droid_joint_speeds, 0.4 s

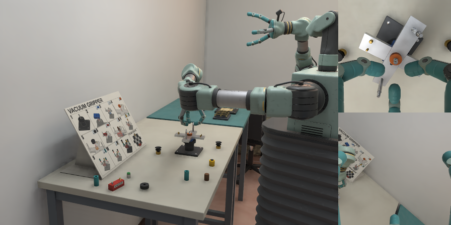R joints 89 59 -19 130 -124 90 -84, 423 -219 561, 82 57 -7, 58 -81 12, 142, tips 0 -82 147, 71 41 147, -71 41 147. L joints 86 17 -77 79 -141 126 96, 562 67 132, 1 0 -100, 19 98 0, 31, tips 0 24 132, 21 -12 132, -20 -12 132. Torso joints 362. Base. Camera -241 1242 538, 60 -76 -24, -78 -62 1

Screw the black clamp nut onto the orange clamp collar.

[0.00, 0.00, 0.00, 0.00, 0.00, 0.00, 0.00, 0.00, 0.000, 0.000, 0.000, 0.000, 0.000, 0.000, 0.000, 0.000, 0.000, 0.03, 0.00, 0.00, -0.01, 0.01, 0.02, -0.01, 0.78, 0.000, 0.000, 0.000, 0.000, 0.000, 0.000, 0.000, 0.000, 0.000, 0.000, 0.000, 0.000, 0.000]
